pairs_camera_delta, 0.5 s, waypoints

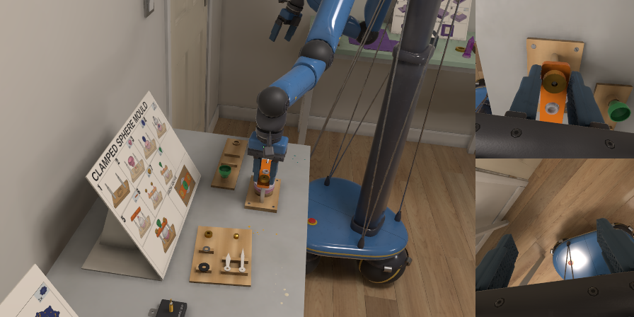R 183 -516 2030, -36 76 54, 68 -18 71, 94. L 72 50 1276, -6 84 54, -96 -19 18, 33. Base. Camera 1623, 6 -84 -54

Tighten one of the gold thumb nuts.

R: position x=+0 y=+0 z=+0 | L: position x=+0 y=+1 z=+0 rotation rx=+1.8 ry=-24.4 rz=-15.7 | base forward=+0 left=+0 turn_left=+0.0
